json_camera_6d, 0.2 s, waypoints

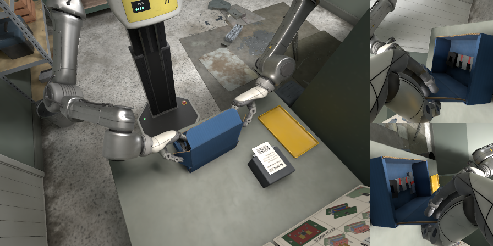R -7 115 639, 58 67 47, 56 -74 37, 16, tips 17 38 131, 24 67 133, 7 73 134, -11 78 131. L 215 5 698, 3 95 32, 100 -4 4, 14, tips 17 -39 131, 24 -67 133, 6 -72 133, -11 -79 131. Base. Camera 766, -3 -51 -86
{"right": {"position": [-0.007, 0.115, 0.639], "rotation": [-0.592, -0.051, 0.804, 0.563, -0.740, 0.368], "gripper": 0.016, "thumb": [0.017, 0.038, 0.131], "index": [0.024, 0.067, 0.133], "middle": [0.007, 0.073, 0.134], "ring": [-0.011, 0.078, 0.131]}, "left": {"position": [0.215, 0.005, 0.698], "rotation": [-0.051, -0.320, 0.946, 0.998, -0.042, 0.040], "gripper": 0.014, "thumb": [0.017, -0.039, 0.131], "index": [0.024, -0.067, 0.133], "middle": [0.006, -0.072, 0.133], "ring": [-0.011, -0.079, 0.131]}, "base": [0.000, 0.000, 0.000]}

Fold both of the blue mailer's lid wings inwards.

{"right": {"position": [-0.006, 0.108, 0.642], "rotation": [-0.508, -0.140, 0.850, 0.684, -0.666, 0.299], "gripper": 0.000, "thumb": [0.017, 0.052, 0.126], "index": [0.024, 0.062, 0.132], "middle": [0.007, 0.069, 0.134], "ring": [-0.011, 0.074, 0.131]}, "left": {"position": [0.209, 0.001, 0.699], "rotation": [-0.173, -0.310, 0.935, 0.979, -0.161, 0.128], "gripper": 0.000, "thumb": [0.017, -0.050, 0.127], "index": [0.024, -0.064, 0.133], "middle": [0.006, -0.070, 0.133], "ring": [-0.012, -0.075, 0.131]}, "base": [0.000, 0.000, 0.000]}
